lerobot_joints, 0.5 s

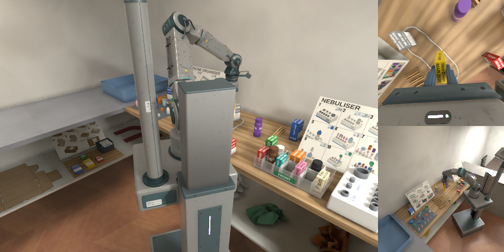R joints -2 41 -63 110 45 56 19, 398 -327 987, 0 -1 -100, -98 18 -1, 23. Torso joints 555. Base. Camera -677 177 1450, 86 -21 -46, -25 -97 -2
{"j1.pos": -2.0, "j2.pos": 41.4, "j3.pos": -62.5, "j4.pos": 110.2, "j5.pos": 44.6, "j6.pos": 56.5, "j7.pos": 18.7, "grip.pos": 21, "t1.pos": 554.9, "forward.pos": 0.0, "left.pos": 0.0, "turn_left.pos": 0.0}

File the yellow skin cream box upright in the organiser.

{"j1.pos": 6.2, "j2.pos": 31.7, "j3.pos": -66.0, "j4.pos": 116.9, "j5.pos": 35.6, "j6.pos": 54.7, "j7.pos": -2.5, "grip.pos": 17, "t1.pos": 554.9, "forward.pos": -0.2, "left.pos": 0.0, "turn_left.pos": 0.0}
